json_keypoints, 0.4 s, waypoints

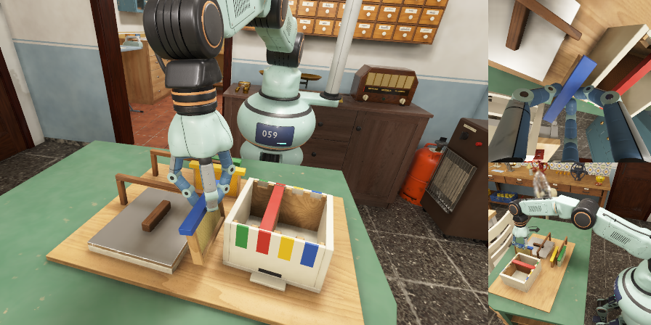R 686 -104 137, 4 12 -99, 11 99 12, 18, tips 0 -22 146, 10 10 143, -11 9 143. Base. Camera 1016 -17 391, -88 -9 -47, -14 99 7
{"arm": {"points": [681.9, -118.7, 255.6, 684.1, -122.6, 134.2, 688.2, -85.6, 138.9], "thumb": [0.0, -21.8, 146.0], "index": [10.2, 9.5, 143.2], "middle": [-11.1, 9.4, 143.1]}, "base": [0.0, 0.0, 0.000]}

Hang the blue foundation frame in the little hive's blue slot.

{"arm": {"points": [666.4, -74.4, 329.1, 668.4, -77.1, 208.6, 671.1, -54.4, 210.3], "thumb": [0.0, -11.8, 142.0], "index": [6.2, 3.6, 140.2], "middle": [-7.0, 3.6, 140.2]}, "base": [0.0, -0.2, 0.000]}
